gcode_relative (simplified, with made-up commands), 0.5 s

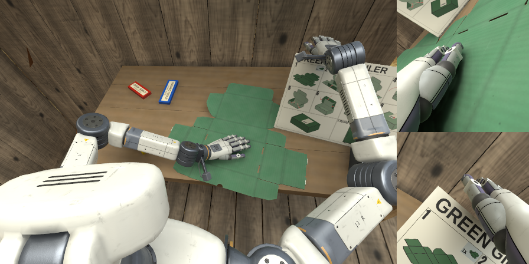R 747 -414 1030, 36 -3 -93, 93 -7 36, 30, tips 56 104 75, 27 143 97, 4 153 102, -17 144 97, -40 123 85. L 482 -129 755, 19 -26 -95, -51 80 -33, 30, tips 55 -104 74, 27 -144 96, 3 -154 101, -18 -145 97, -40 -123 85. Base. Camera 44 -145 1533, 58 17 -80, 15 -98 -10

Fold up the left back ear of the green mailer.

T1 G91 G1 X0.0 Y0.0 Z0.0 A0.0 B0.0 C0.0 S29.8
T2 G91 G1 X0.0 Y0.0 Z0.0 A0.0 B0.0 C0.0 S14.9
T2 M100 (index) -0.3 1.2 1.5
T2 M100 (middle) 1.0 0.2 0.0
